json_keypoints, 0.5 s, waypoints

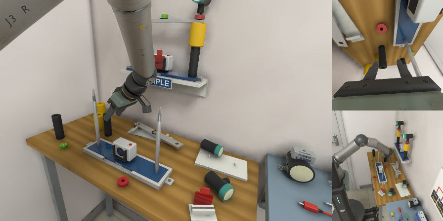R 224 -533 115, 60 5 -80, -2 100 5, 54. Base. Camera -216 -95 394, 41 -83 -38, -88 -46 7
{"arm": {"points": [151.6, -538.9, 210.5, 224.8, -569.3, 113.2, 223.3, -495.7, 117.0]}, "base": [0.0, 0.0, 0.000]}

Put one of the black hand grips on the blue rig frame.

{"arm": {"points": [167.6, -538.3, 202.8, 244.6, -584.3, 115.0, 253.3, -511.1, 115.2]}, "base": [0.0, 0.1, 0.000]}
